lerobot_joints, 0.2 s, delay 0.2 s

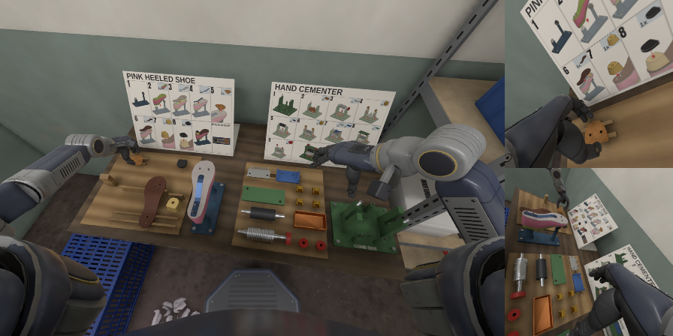R joints 83 57 -76 130 72 -84 -2, 362 -203 251, 0 0 -100, 76 64 0, 96, tips 15 -12 123, 21 106 124, 4 106 125, -13 107 122, -28 104 102. L joints 64 69 -104 56 74 -30 8, 581 473 45, 0 0 -100, -99 -15 0, 45, tips 15 -17 124, 23 -77 126, 6 -77 125, -10 -40 66, -21 -39 60. Torso joints 649. Base. Head 0 57. Camera 103 0 697, 54 0 -84, 0 -100 0
{"right_j1.pos": 82.5, "right_j2.pos": 56.7, "right_j3.pos": -75.8, "right_j4.pos": 130.0, "right_j5.pos": 71.7, "right_j6.pos": -83.8, "right_j7.pos": -2.1, "right_grip.pos": 100, "right_thumb_x.pos": 14.9, "right_thumb_y.pos": -12.0, "right_thumb_z.pos": 123.1, "right_index_x.pos": 21.1, "right_index_y.pos": 105.7, "right_index_z.pos": 124.2, "right_middle_x.pos": 4.0, "right_middle_y.pos": 106.3, "right_middle_z.pos": 125.3, "right_ring_x.pos": -12.5, "right_ring_y.pos": 106.7, "right_ring_z.pos": 121.6, "right_little_x.pos": -28.1, "right_little_y.pos": 104.4, "right_little_z.pos": 102.2, "left_j1.pos": 64.2, "left_j2.pos": 68.9, "left_j3.pos": -103.9, "left_j4.pos": 55.5, "left_j5.pos": 73.9, "left_j6.pos": -30.1, "left_j7.pos": 8.4, "left_grip.pos": 47, "left_thumb_x.pos": 14.9, "left_thumb_y.pos": -16.7, "left_thumb_z.pos": 124.3, "left_index_x.pos": 23.3, "left_index_y.pos": -76.8, "left_index_z.pos": 125.6, "left_middle_x.pos": 6.1, "left_middle_y.pos": -76.9, "left_middle_z.pos": 125.4, "left_ring_x.pos": -9.6, "left_ring_y.pos": -40.2, "left_ring_z.pos": 66.1, "left_little_x.pos": -21.4, "left_little_y.pos": -38.8, "left_little_z.pos": 59.8, "t1.pos": 649.0, "forward.pos": 0.0, "left.pos": 0.0, "turn_left.pos": 0.0, "pan.pos": 0.0, "tilt.pos": 56.9}

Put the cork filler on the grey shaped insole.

{"right_j1.pos": 82.6, "right_j2.pos": 56.7, "right_j3.pos": -75.9, "right_j4.pos": 130.0, "right_j5.pos": 71.6, "right_j6.pos": -83.8, "right_j7.pos": -2.1, "right_grip.pos": 100, "right_thumb_x.pos": 14.9, "right_thumb_y.pos": -12.0, "right_thumb_z.pos": 123.1, "right_index_x.pos": 21.1, "right_index_y.pos": 105.6, "right_index_z.pos": 124.3, "right_middle_x.pos": 3.9, "right_middle_y.pos": 106.3, "right_middle_z.pos": 125.3, "right_ring_x.pos": -12.6, "right_ring_y.pos": 106.7, "right_ring_z.pos": 121.6, "right_little_x.pos": -28.1, "right_little_y.pos": 104.3, "right_little_z.pos": 102.2, "left_j1.pos": 63.2, "left_j2.pos": 67.9, "left_j3.pos": -105.2, "left_j4.pos": 53.5, "left_j5.pos": 75.0, "left_j6.pos": -28.1, "left_j7.pos": 7.4, "left_grip.pos": 47, "left_thumb_x.pos": 15.1, "left_thumb_y.pos": -17.1, "left_thumb_z.pos": 124.4, "left_index_x.pos": 23.3, "left_index_y.pos": -76.6, "left_index_z.pos": 125.6, "left_middle_x.pos": 6.1, "left_middle_y.pos": -76.8, "left_middle_z.pos": 125.5, "left_ring_x.pos": -9.7, "left_ring_y.pos": -39.7, "left_ring_z.pos": 66.1, "left_little_x.pos": -21.2, "left_little_y.pos": -38.7, "left_little_z.pos": 59.5, "t1.pos": 649.3, "forward.pos": 0.0, "left.pos": 0.1, "turn_left.pos": 0.0, "pan.pos": 0.0, "tilt.pos": 56.9}
